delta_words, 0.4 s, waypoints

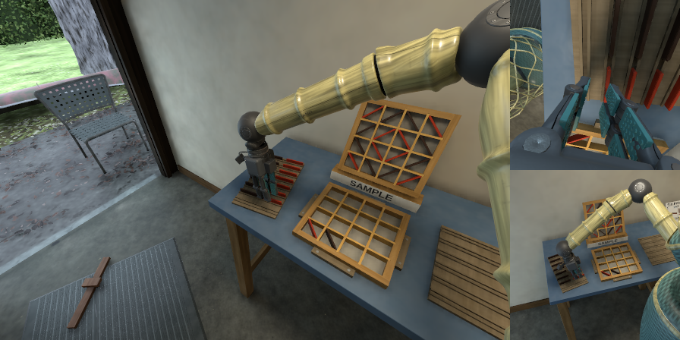R 17 534 526, 16 98 -14, 65 1 76, 26. Base. Camera 607, -3 64 77, 100 4 0

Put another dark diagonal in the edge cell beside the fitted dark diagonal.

R left 60 down 5 away 52 tipaway 1 ccw 14 B500500500
